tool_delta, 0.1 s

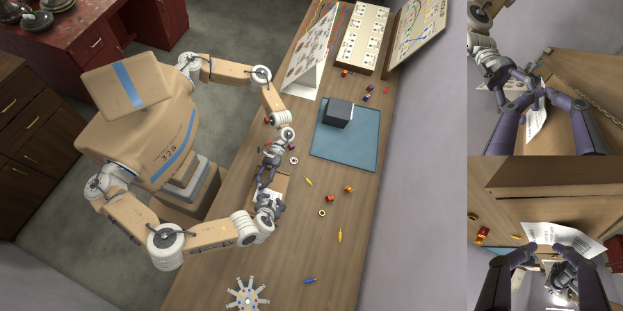R 127 880 240, 29 75 59, -91 3 42, 24, tips 0 -21 146, 0 20 147. L 79 870 286, -46 19 -87, -55 71 44, 0, tips 0 6 146, 0 -7 146. Base. Camera 1785, -2 90 44, 100 3 0

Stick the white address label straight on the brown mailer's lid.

R507502506501500499501t500500500i500500500 L498503502486498504501t500495498i500507497 B500500500
